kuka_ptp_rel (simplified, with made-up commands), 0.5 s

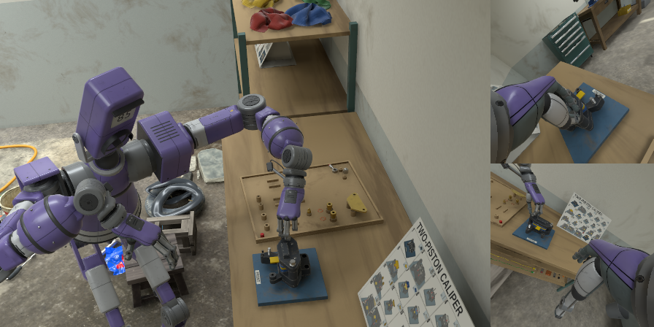R joints 130 42 -65 111 -88 82 -156, 481 -55 1090, 0 1 -100, 67 74 1, 96, tips 15 -12 123, 21 106 124, 4 106 125, -13 107 122. L joints 7 98 22 102 123 -54 -43, 479 357 941, 4 -4 -100, -66 75 -6, 5, tips 17 -37 124, 24 -56 124, 6 -59 125, -10 -42 56. Torso joints 344. Base. Camera 1479 -371 2014, -71 43 -55, 56 83 -7

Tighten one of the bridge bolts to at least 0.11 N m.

R: PTP_REL {A1 0.00, A2 0.11, A3 0.05, A4 0.12, A5 0.05, A6 0.00, A7 0.02}
L: PTP_REL {A1 -22.79, A2 15.81, A3 12.10, A4 -21.84, A5 23.29, A6 -23.90, A7 -45.86}
L: GRIP(0.0)
L: SET_thumb({thumb_x -1.5, thumb_y 1.0, thumb_z 0.7})
L: SET_middle({middle_x 0.2, middle_y 1.1, middle_z -0.3})
